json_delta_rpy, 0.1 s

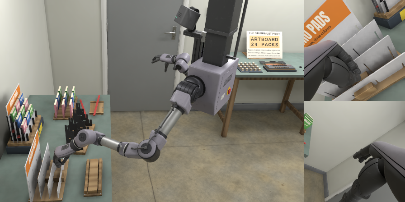R 538 -354 296, 55 -21 -80, 83 24 51, 96, tips 15 -12 123, 26 105 124, 5 106 125, -16 106 122, -40 102 103. L 496 664 99, 13 11 -98, -77 -61 -17, 0, tips 15 -41 124, 21 -52 125, 5 -51 125, -11 -52 122, -29 -53 109. Base. Camera -495 1460 1189, 44 -75 -50, -84 -54 6

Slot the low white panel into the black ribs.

{"left": {"position": {"x": -0.9, "y": -0.3, "z": -3.6}, "rotation": {"roll": 2.1, "pitch": -2.8, "yaw": -0.2}, "grip": 0.14, "thumb": {"thumb_x": 0.2, "thumb_y": 2.2, "thumb_z": -0.1}, "index": {"index_x": 0.1, "index_y": -1.7, "index_z": 0.0}, "middle": {"middle_x": 0.0, "middle_y": -1.2, "middle_z": -1.3}, "ring": {"ring_x": -0.1, "ring_y": -2.3, "ring_z": -0.1}}}
